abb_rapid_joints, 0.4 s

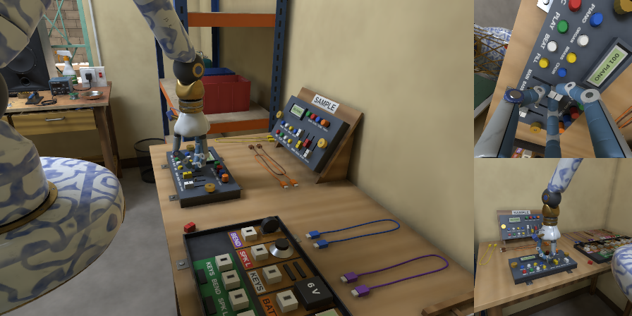R joints -47 40 -11 111 15 30 27, 404 270 54, 1 1 -100, 100 -2 1, 11, tips 0 -13 146, 12 7 146, -12 7 146. Torso joints 573. Base. Camera 269 -465 426, 30 85 -43, 95 -32 1
MoveAbsJ [-46.7,40.3,-10.8,110.6,14.5,29.8,27.0], vmax, fine, tool0;
g_MoveTo 10.8;
Set_thumb [0.0,-12.6,145.9];
Set_index [12.5,6.5,146.3];
Set_middle [-11.7,6.6,146.4];
Set_torso [573.2];
Set_base [0.0,0.0,0.0];

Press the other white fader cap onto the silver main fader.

MoveAbsJ [-46.3,41.2,-10.4,110.5,14.7,28.9,26.7], vmax, fine, tool0;
g_MoveTo 0.0;
Set_thumb [0.0,-5.1,142.4];
Set_index [1.2,1.1,140.8];
Set_middle [-1.3,1.3,141.0];
Set_base [0.2,0.0,0.0];
